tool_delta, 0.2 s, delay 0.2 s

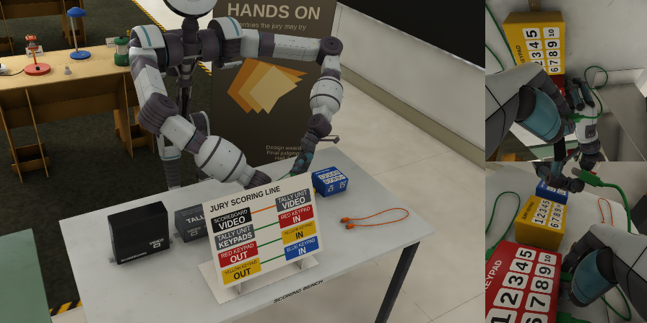R 208 1222 1371, -7 98 21, 96 1 26, 19, tips 21 39 153, 30 79 154, 6 79 154. L 278 1078 1445, -52 0 -85, 14 -99 -8, 1, tips 23 -43 153, 24 -72 155, 8 -56 81. Base. Camera 1268, 3 58 81, 100 -6 0

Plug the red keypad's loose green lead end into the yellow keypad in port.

R506508447502501499512t500494500i500505500m500505500 L488500519500500500499t500496499i501505499m500500500 B500500500
